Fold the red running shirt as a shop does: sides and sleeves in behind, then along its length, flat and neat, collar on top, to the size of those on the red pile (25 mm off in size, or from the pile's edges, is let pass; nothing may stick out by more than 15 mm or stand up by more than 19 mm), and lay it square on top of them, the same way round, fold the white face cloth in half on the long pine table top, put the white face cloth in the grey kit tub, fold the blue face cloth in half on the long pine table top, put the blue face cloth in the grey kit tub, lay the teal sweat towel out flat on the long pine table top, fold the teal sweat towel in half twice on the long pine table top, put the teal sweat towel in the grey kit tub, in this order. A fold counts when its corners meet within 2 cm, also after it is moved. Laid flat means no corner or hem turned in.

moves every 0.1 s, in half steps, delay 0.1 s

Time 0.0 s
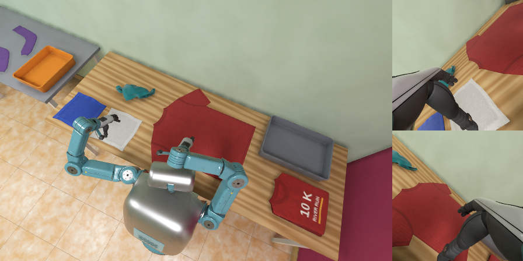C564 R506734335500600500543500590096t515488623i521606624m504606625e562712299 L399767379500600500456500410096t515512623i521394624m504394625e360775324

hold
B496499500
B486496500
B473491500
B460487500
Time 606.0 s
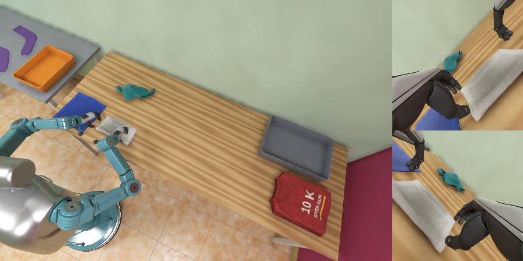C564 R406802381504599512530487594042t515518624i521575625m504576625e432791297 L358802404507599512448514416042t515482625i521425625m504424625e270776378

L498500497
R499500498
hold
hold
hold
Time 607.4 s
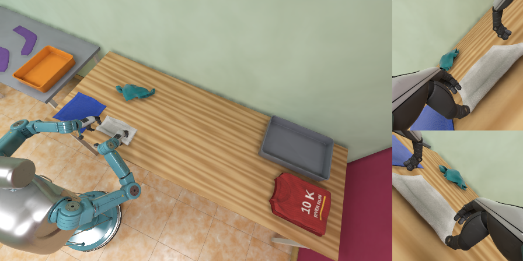C564 R405808377504599512531488594042t515518624i521575625m504576625e432794293 L357808400506599511447513416042t515482625i521425625m504424625e269779377

R501524497498502501500 L500524496e496504498
R502524499 L499522498e495506496
R500524500 L499524498e497510495
R500520500 L500522500
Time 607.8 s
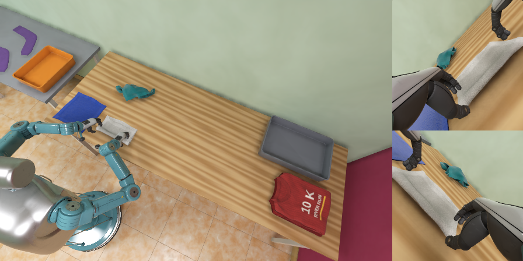C564 R405813377504599511532489594042t515518624i521575625m504576625e431796291 L357812399506599510446512417042t515482625i521425625m504424625e268781376

R500522500 L500524500
R500522500 L501522502
R500522500 L500520500
R500518500 L500516500
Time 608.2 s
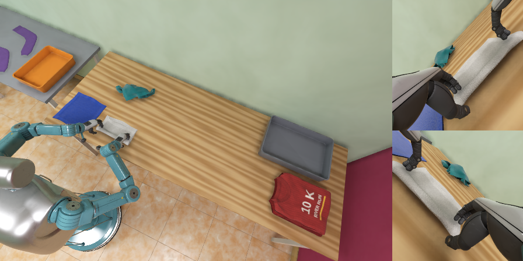C564 R405818377504599511532488594042t515518624i521575625m504576625e431798289 L357818400506599510446512417042t515482625i521425625m504424625e267783375

R500514500 L500514500
R500508500 L500510500
R500506500 L500506500
hold
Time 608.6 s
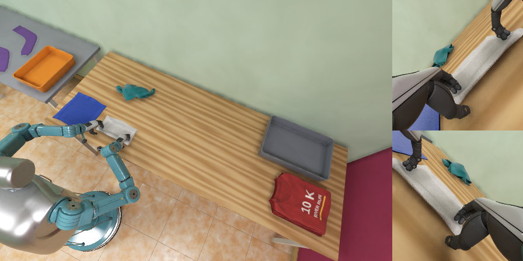C564 R405820377504599511532488594042t515518624i521575625m504575625e430799288 L357820399506599510446512417042t515482625i521425625m504425625e267784374

hold
R501502502502500499500t500502500i500498500m500498500 L501504502502500499500t500497500i500502500m500502501
R502502503t500504500i500496500m500496500 L502504503t500495500i500505500m500504500
R503502505503500498500i500496500 L503504505503500498500m500505500
R502502508504500500500t500504500i500496500m500496500 L504504507503500498500t500495500i500505500m500505500
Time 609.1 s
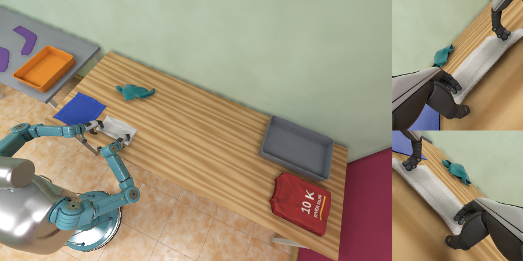C564 R405820377504599512532487594040t515519624i521574625m504575625e430799288 L357820400507599511446513417040t515481625i521426625m504426625e267784374

R501502506504500500500t500504500i500496500m500496500 L503504505503500498500t500495500i500505500m500505500
R502502508506500499500i500496500m500496500 L503504505505500497500t500495500i500505500m500505500
R503504505507500496500t500504500i500496500m500496500 L503504505507500496500t500495500i500505500m500505500
R503504505507500496500t500504500i500496500m500496500 L503504505507500496500t500494500i500505500m500505500
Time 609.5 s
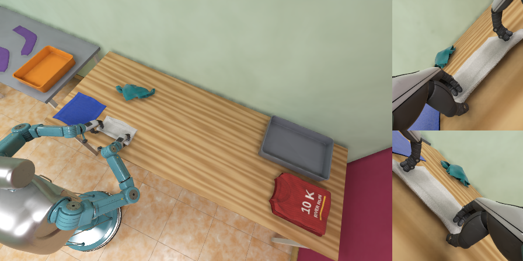C564 R406820379505599515532484593029t515524624i521568625m504568625e430799287 L358820401509599514446516417027t515475625i521433625m504433625e267785374

R501504506508500498500i500496500m500496500 L503504505509500495500t500494500i500505500m500505500
R501504506510500497500t499504500i500496500m500496500 L503504505509500495500t500495500i500505500m500505500
R503504505514500496500t500504500i500496500m500496500 L503506505510500494500t500494500i500505500m500505500
R503506505516500495500t500504500i500496500m500496500 L503506505513500490500t500494500i500505500m500505500
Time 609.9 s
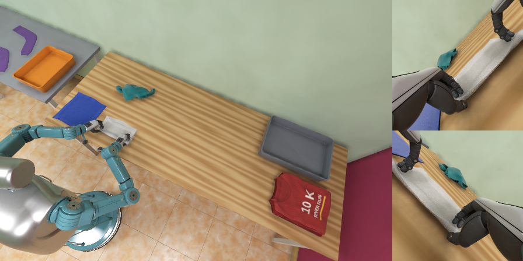C564 R406820380507597521531478592021t515527624i521563625m504564625e430800286 L358820402512597519447523418016t515469625i521439626m504438625e266786373

R502506503514500496500t500504500i500496500m500496500 L502506503514500492500t500494500i500506500m500505500
R499506503511500495500t500504500i500496500m500496500 L499506503510500494500t500494500i500506500m500506500
Rt500504500i500496500m500496500 L499506503t500493499i500507499m500506499
Rt500503500i500495500m500496500 Lt499492499i500507499m500507499
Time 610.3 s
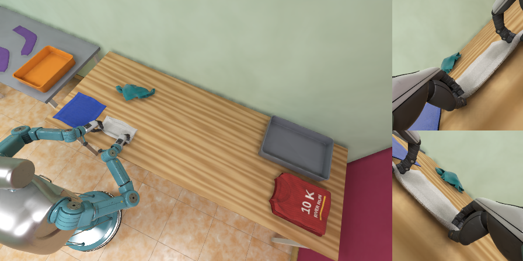C564 R406820381510595531530468590011t515532624i521558625m504559625e430802283 L359820403518595527448533421005t516464625i521444626m504443626e264788371

Rt500503500i500495500m500496500 Lt499497499i500508498m500507499
Rt500504500i500494500m500495500 Lt500490497i499507498m500504498
Ri500494499m500495500 Lt501478493i498514495m501508496
Rt500506500i500492498m500494500 L498508501500500500500t502467487i497520491m501511494
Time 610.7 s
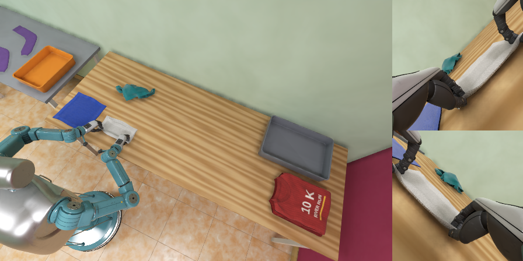C564 R406820381511594532530467589005t515534625i521554626m504555626e430802282 L359819403518594528449533421003t516465626i522447626m504446627e264788371

Rt500501500i500496499m500494500 L499506503t503465484i498522489m501512493
Rt500503499m500495499 Lt503465484
Rt501515495i499489496m501493496 L501506502
Rt502526490i498482492m501491494 Lm500512494
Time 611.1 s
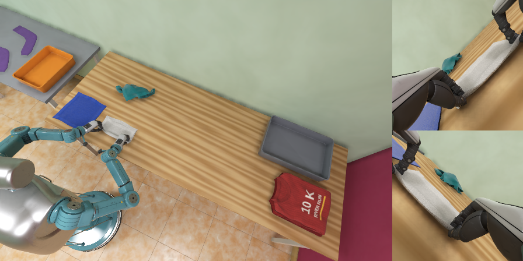C564 R406820381511594532530466589004t516534625i521553626m504552627e430802282 L359820403518594528449534421001t516462626i521447626m505446626e264788371

Rt503534486i497478490m501488493
hold
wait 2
Ri497478490
hold
